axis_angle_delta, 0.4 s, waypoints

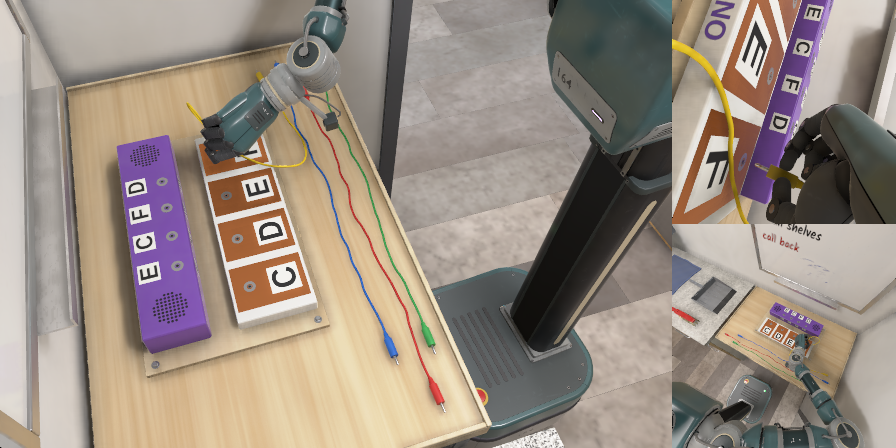R 573 -276 70, 65 -53 -54, 62 78 -2, 1, tips 17 34 107, 19 56 108, 6 44 65, -10 43 58, -22 42 52. Base. Camera 618 459 824, -20 -54 -82, -94 35 -1

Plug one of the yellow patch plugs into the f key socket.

position: 0.1 -0.1 -0.2; rotation: -0.54 -0.84 0.00 2.2; gripper: 0.0; thumb: 0.0 0.3 -0.2; index: 0.1 -0.4 -0.3; middle: 0.0 0.0 0.0; ring: -0.1 0.0 -0.1; little: 0.1 0.0 0.0
